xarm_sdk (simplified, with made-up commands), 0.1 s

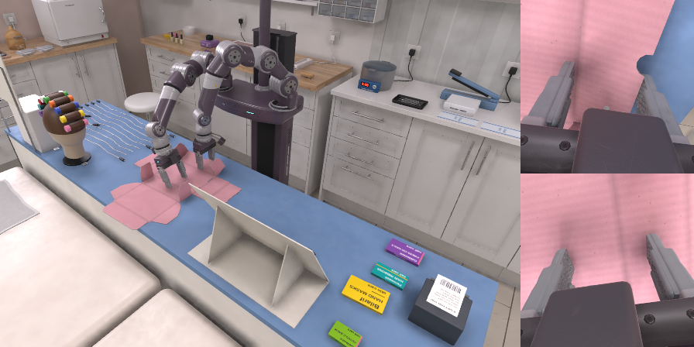R 583 -1 19, 0 34 -94, 100 1 0, 78. L 419 19 25, 0 0 -100, -100 -1 0, 65. Base. Camera 1353 941 860, -68 -46 -57, -57 82 2
right.set_servo_cartesian([583.0, -0.9, 18.8, 179.9, -20.2, 90.8])
right.set_gripper_position(706)
left.set_servo_cartesian([419.1, 19.2, 25.4, 179.9, 0.0, -89.6])
left.set_gripper_position(591)
base.move(0.0, 0.0, 0.0)

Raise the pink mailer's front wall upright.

right.set_servo_cartesian([580.8, -1.0, 10.7, 180.1, -20.1, 90.8])
right.set_gripper_position(710)
left.set_servo_cartesian([425.9, 19.0, 33.6, 180.4, -0.1, -89.6])
left.set_gripper_position(576)
base.move(0.0, 0.2, 0.0)
